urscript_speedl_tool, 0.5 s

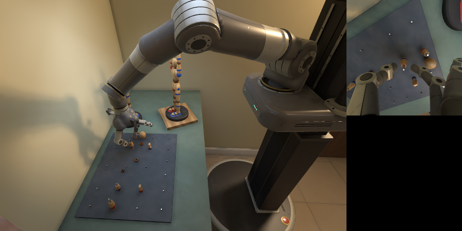R -233 619 587, 0 100 0, 55 0 84, 33, tips 0 -30 176, 30 122 159, 0 27 178, -30 125 157. Base. Camera 692, -2 63 78, 100 4 0

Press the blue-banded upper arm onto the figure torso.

speedl(in_tool([0.001, -0.001, 0.045, 0.00, 0.00, 0.00]), a=5)
rq_move(222)
set_thumb([0.000, 0.014, 0.000])
set_index([0.000, -0.002, 0.002])
set_middle([0.000, -0.016, 0.000])
set_ring([0.000, 0.000, 0.000])
set_base([0.000, 0.000, 0.000])
